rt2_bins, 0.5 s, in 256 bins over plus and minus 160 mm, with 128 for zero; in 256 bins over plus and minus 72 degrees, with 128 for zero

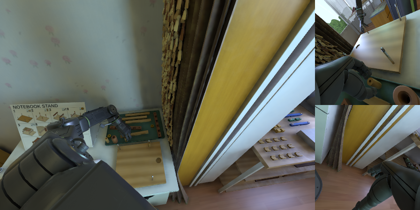R 223 -260 655, -9 -3 -100, 95 29 -10, 81, tips 13 -10 103, 18 89 104, 3 90 105, -11 90 102, -24 88 86. L 347 468 800, 0 0 -100, -5 100 0, 28, tips 12 -19 104, 20 -60 105, 6 -59 105, -9 -34 55, -18 -33 50. Base. Head 35 45. Camera 118 49 1518, 58 41 -70, 58 -81 0

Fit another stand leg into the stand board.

0 128 128 128 128 128 128 0 128 128 128 128 128 128 128 128 128 128 128 128 128 128 128 128 128 126 128 128 128 169 128 128 128 128 129 128 128 128 128 128 128 128 128 128 128 128 128 128 128 128
